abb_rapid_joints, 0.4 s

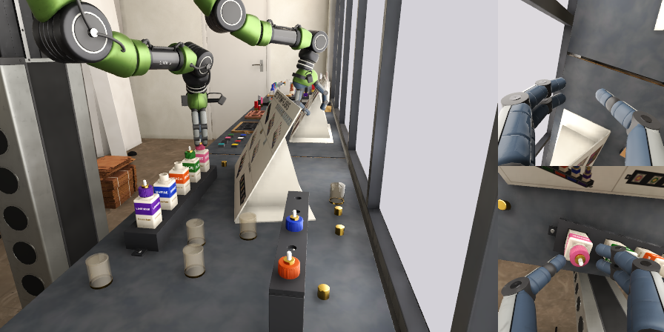R joints -70 10 78 23 -64 133, 217 235 136, 5 -12 -99, 37 -92 13, 40, tips 0 -29 146, 12 28 147, -12 28 146. L joints 37 34 49 -7 -103 -29, 554 559 180, 34 -1 -94, -93 -17 -34, 40, tips 0 29 146, 12 -28 147, -12 -28 147. Torso joints 819. Base. Camera 550 -711 377, -18 93 -32, 98 18 -2
T_ROB_R: MoveAbsJ [-70.1,9.7,78.0,23.5,-63.8,132.5], vmax, fine, tool0;
T_ROB_R: g_MoveTo 39.7;
T_ROB_R: Set_thumb [0.0,-29.1,145.7];
T_ROB_R: Set_index [11.5,27.7,146.8];
T_ROB_R: Set_middle [-11.5,27.7,146.2];
T_ROB_L: MoveAbsJ [37.2,34.2,49.2,-6.5,-102.8,-29.3], vmax, fine, tool0;
T_ROB_L: g_MoveTo 39.9;
T_ROB_L: Set_thumb [0.0,28.9,145.5];
T_ROB_L: Set_index [11.5,-28.3,146.8];
T_ROB_L: Set_middle [-11.5,-27.9,146.7];
Set_torso [819.1];
Set_base [0.0,0.0,0.0];

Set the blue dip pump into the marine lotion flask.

T_ROB_R: MoveAbsJ [-57.7,3.6,93.6,27.5,-74.1,127.7], vmax, fine, tool0;
T_ROB_R: g_MoveTo 45.3;
T_ROB_R: Set_thumb [0.0,-32.1,145.8];
T_ROB_R: Set_index [11.5,30.6,146.8];
T_ROB_R: Set_middle [-11.5,30.7,146.7];
T_ROB_L: g_MoveTo 40.2;
T_ROB_L: Set_thumb [0.0,29.2,145.3];
T_ROB_L: Set_index [11.5,-28.5,147.1];
T_ROB_L: Set_middle [-11.5,-28.2,147.2];
